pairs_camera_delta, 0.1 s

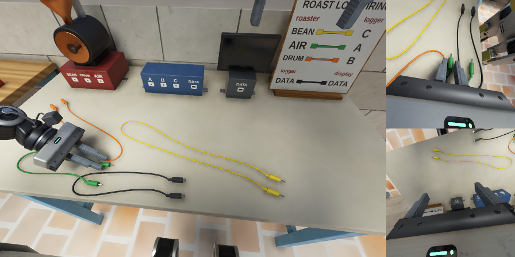R 148 -154 216, 0 64 77, -100 -7 6, 110. L -259 92 440, 76 51 41, -16 76 -63, 17. Base. Head 5 50. Camera 414, 0 -64 -77

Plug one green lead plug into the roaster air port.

L: position x=+0 y=+1 z=+1 rotation rx=-0.1 ry=+0.0 rz=+0.1 grip=-17 | base forward=+0 left=+0 turn_left=+0.0
